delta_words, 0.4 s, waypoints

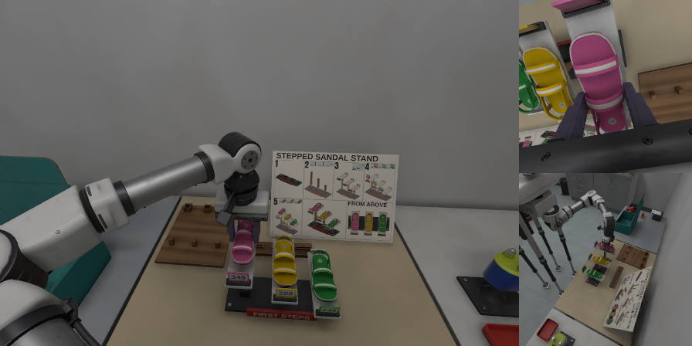R -36 448 402, 1 100 -1, -100 1 7, 46. Base. Camera 672, 0 56 83, 100 0 0

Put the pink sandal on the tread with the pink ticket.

R left 2 down 18 near 1 tipaway 1 cw 1 close 1
